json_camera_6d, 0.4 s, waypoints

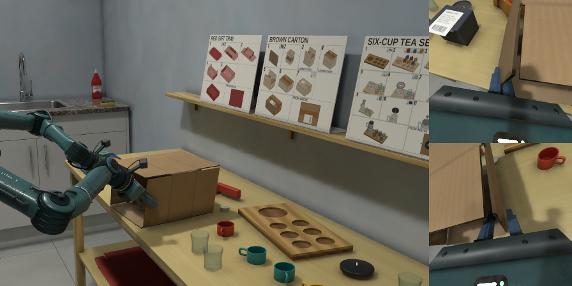R -203 186 1583, 54 52 66, 56 36 -75, 27. L -349 139 1793, 53 51 68, 57 38 -73, 3. Base. Camera 616, 1 -98 -21
{"right": {"position": [-0.203, 0.186, 1.583], "rotation": [0.626, -0.774, 0.097, 0.558, 0.357, -0.749], "gripper": 0.027}, "left": {"position": [-0.349, 0.139, 1.793], "rotation": [0.631, -0.770, 0.093, 0.571, 0.380, -0.728], "gripper": 0.003}, "base": [0.000, 0.000, 0.000]}

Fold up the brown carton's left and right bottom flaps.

{"right": {"position": [-0.203, 0.186, 1.584], "rotation": [0.626, -0.773, 0.099, 0.558, 0.356, -0.749], "gripper": 0.023}, "left": {"position": [-0.349, 0.140, 1.793], "rotation": [0.633, -0.768, 0.099, 0.570, 0.376, -0.731], "gripper": 0.005}, "base": [0.000, 0.000, 0.000]}
